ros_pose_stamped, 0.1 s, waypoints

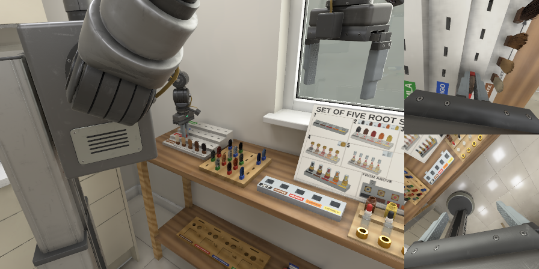R 430 -324 472, 0 0 -100, 0 -100 0, 110. L 405 512 50, 0 0 -100, -89 -45 0, 11. Base. Camera 54 -639 584, 33 85 -41, 92 -38 -6
right_pose: {position: {x: 0.4302, y: -0.3241, z: 0.4715}, orientation: {x: -1.000, y: 0.000, z: 0.000, w: 0.000}}
right_gripper: {position: 0.1100}
left_pose: {position: {x: 0.4053, y: 0.5125, z: 0.0500}, orientation: {x: -0.851, y: 0.524, z: -0.001, w: 0.002}}
left_gripper: {position: 0.0107}
base: {forward: 0.0000, left: 0.0000, turn_left: 0.000}

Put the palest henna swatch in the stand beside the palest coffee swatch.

right_pose: {position: {x: 0.4303, y: -0.3244, z: 0.4714}, orientation: {x: -1.000, y: 0.000, z: 0.000, w: 0.001}}
left_pose: {position: {x: 0.4054, y: 0.5127, z: 0.0503}, orientation: {x: -0.851, y: 0.525, z: 0.000, w: -0.001}}
left_gripper: {position: 0.0247}
base: {forward: 0.0005, left: 0.0000, turn_left: 0.000}
